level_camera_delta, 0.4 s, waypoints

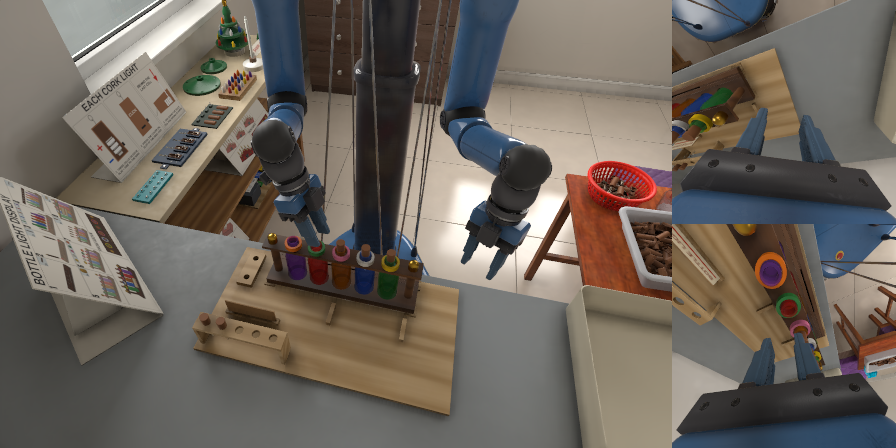R -56 640 557, 30 94 -17, 50 0 87, 30. L 269 657 486, -14 98 -15, 72 0 -69, 46. Base. Camera 855, -2 74 67, 100 3 0

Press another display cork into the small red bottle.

R380538432500500500500 L500500500 B500500500
